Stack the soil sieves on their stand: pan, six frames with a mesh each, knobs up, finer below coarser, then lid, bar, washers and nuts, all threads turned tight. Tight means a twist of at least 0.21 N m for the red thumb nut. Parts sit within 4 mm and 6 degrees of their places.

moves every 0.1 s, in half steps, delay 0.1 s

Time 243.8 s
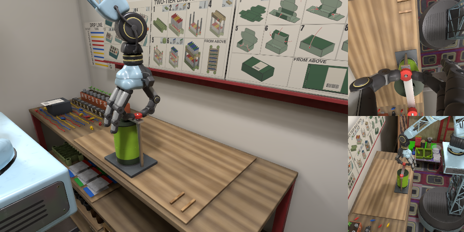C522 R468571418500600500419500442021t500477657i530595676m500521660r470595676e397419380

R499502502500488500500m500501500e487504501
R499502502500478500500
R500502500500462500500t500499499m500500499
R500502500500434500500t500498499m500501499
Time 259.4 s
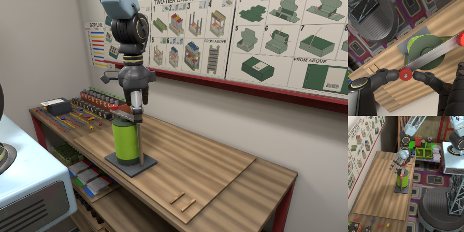C522 R468571418500600500483500599030t500472658i530625657m500525660r470625657e439407360

R501502498500506500500t500503500m500498500
R500504500500510500500t500505500m500495500
R500502500500516500500
R500502500500528500500t500499500m500499500
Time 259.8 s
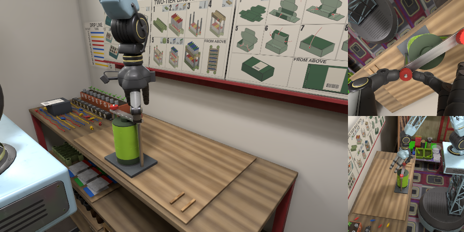C522 R468571418500600500489500599025t500474658i530625657m500523660r470625657e439407360

R500502500500558500500t500503498i500498502m500494497r500497503
R500502500500584500500t500507496i500494505m500487493r500493506
R500502500500596500500t500511495i500493506m500482491r500493506e466502510
R500502500500598500500t500510495i500492506m500484492r500492506
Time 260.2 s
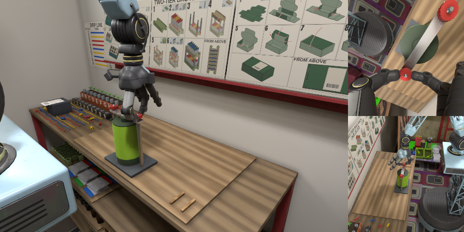C522 R468571418500600500537500593022t500475657i530621660m500521659r470621660e436407362

R500502500500598500500t500512495i500492506m500483492r500492506
R500502500500598500500i500492506r500492506
R499500502500598500500i500492505r500492505
R499502502500598500500i500492505r500492505
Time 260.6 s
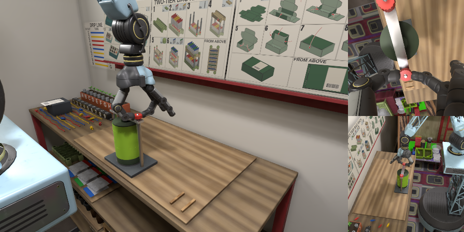C522 R468571418500600500590500543021t500476657i530612667m500520659r470612667e429408365

R500502500500598500500i500492505r500492505e459504513
R499502502500598500500i500492505r500492505
R500502503500598500500i500493504r500492504
R502502501500598500500
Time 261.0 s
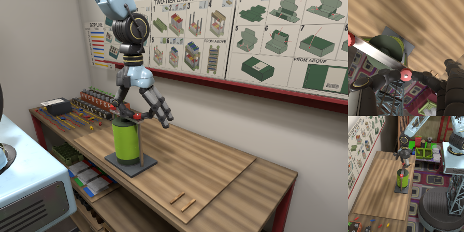C522 R468571418499600500595501469021t500477657i530602673m500521659r470602673e421409368

R502502501498596499500
R500502503498596499500i500498501m500482491r500496501
R500502503500598500500
R502502501500598500500
